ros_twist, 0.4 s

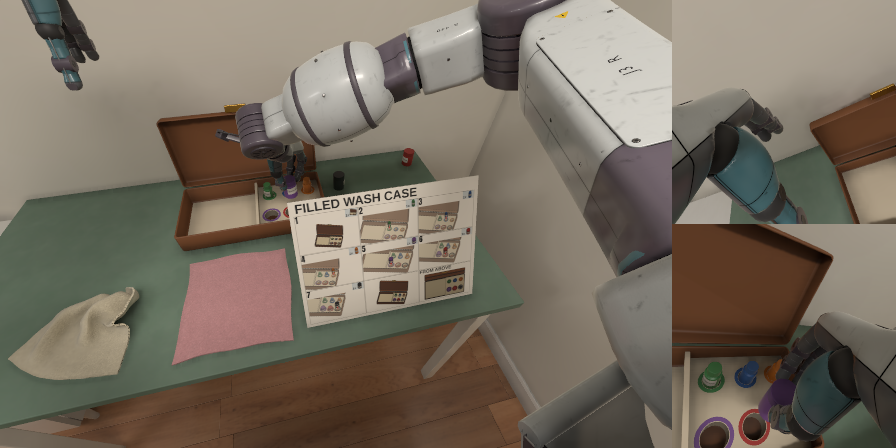R 810 -151 151, 7 3 -100, 69 -72 3, 29, tips 21 32 153, 30 83 155, 5 81 154. L 850 171 477, 0 0 -100, -100 0 0, 119, tips 22 14 152, 30 -130 154, 6 -130 154. Base. Head -23 48. Camera 182 -31 654, 62 -26 -74, -39 -92 0

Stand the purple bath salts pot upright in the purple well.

right_twist: {linear: {x: -0.004, y: 0.138, z: -0.087}, angular: {x: -0.02, y: 0.01, z: 0.22}}
right_gripper: {position: 0.015}
right_thumb: {thumb_x: 0.000, thumb_y: 0.000, thumb_z: 0.000}
right_index: {index_x: 0.000, index_y: 0.000, index_z: 0.000}
right_middle: {middle_x: 0.000, middle_y: 0.000, middle_z: 0.000}
left_twist: {linear: {x: 0.000, y: 0.000, z: 0.000}, angular: {x: 0.00, y: 0.00, z: 0.00}}
left_gripper: {position: 0.119}
left_thumb: {thumb_x: 0.000, thumb_y: 0.000, thumb_z: 0.000}
left_index: {index_x: 0.000, index_y: 0.000, index_z: 0.000}
left_middle: {middle_x: 0.000, middle_y: 0.000, middle_z: 0.000}
cmd_vel: {linear: {x: 0.000, y: 0.000}, angular: {z: 0.000}}
head: {pan: 0.00, tilt: 0.00}
